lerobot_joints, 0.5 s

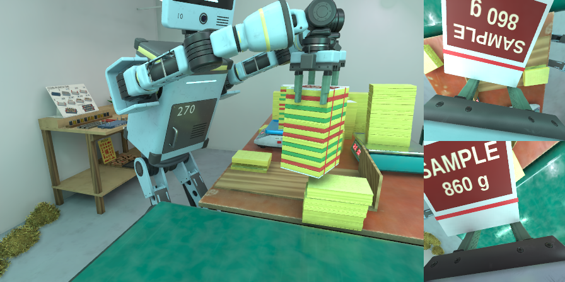R joints 130 -2 -91 32 -81 105 -54, 628 -74 374, 0 -3 -100, 100 -2 0, 59. L joints 133 13 -93 58 -74 103 -46, 590 109 381, -1 2 -100, -100 2 1, 59. Torso joints 444. Base. Camera 914 -782 464, -65 71 -27, 74 67 -2
{"right_j1.pos": 129.9, "right_j2.pos": -1.6, "right_j3.pos": -90.5, "right_j4.pos": 32.3, "right_j5.pos": -81.1, "right_j6.pos": 105.4, "right_j7.pos": -53.9, "right_grip.pos": 54, "left_j1.pos": 133.1, "left_j2.pos": 13.0, "left_j3.pos": -93.3, "left_j4.pos": 57.6, "left_j5.pos": -74.2, "left_j6.pos": 103.2, "left_j7.pos": -45.5, "left_grip.pos": 54, "t1.pos": 444.3, "forward.pos": 0.0, "left.pos": 0.0, "turn_left.pos": 0.0}

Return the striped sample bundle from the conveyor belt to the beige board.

{"right_j1.pos": 130.2, "right_j2.pos": -1.6, "right_j3.pos": -90.2, "right_j4.pos": 33.4, "right_j5.pos": -80.7, "right_j6.pos": 105.3, "right_j7.pos": -53.0, "right_grip.pos": 54, "left_j1.pos": 133.3, "left_j2.pos": 12.6, "left_j3.pos": -93.0, "left_j4.pos": 57.5, "left_j5.pos": -73.9, "left_j6.pos": 103.1, "left_j7.pos": -45.1, "left_grip.pos": 54, "t1.pos": 444.6, "forward.pos": 11.8, "left.pos": 13.6, "turn_left.pos": 3.5}
